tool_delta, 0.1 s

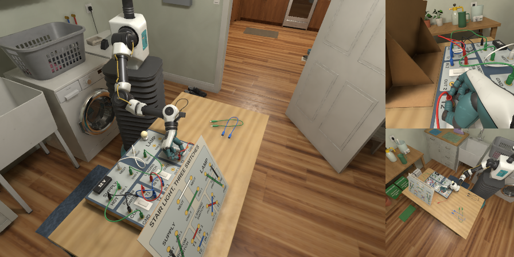R -41 770 637, 54 72 -44, -64 1 -77, 3, tips 17 32 106, 18 58 108, 7 43 74, -10 40 66, -21 39 60. Base. Camera 830, 2 67 74, 100 -3 0

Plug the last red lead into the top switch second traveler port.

R500500500500500500497t502518490i503486490m500500497r500500497l500500498 B500500500
